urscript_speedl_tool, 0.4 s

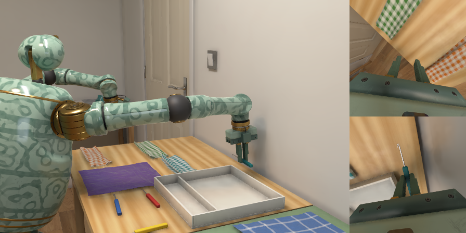R 257 459 1348, 9 100 3, 94 -10 33, 12. L -280 416 1705, 12 98 16, -59 20 -78, 35. Base. Camera 521, 0 21 98, 100 1 0

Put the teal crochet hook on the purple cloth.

speedl(in_tool([-0.001, -0.013, -0.039, 0.00, 0.00, 0.01]), a=5) # right
rq_move(233) # right
speedl(in_tool([0.000, 0.000, 0.000, 0.00, 0.00, 0.00]), a=5) # left
rq_move(174) # left
set_base([0.000, 0.000, 0.000])
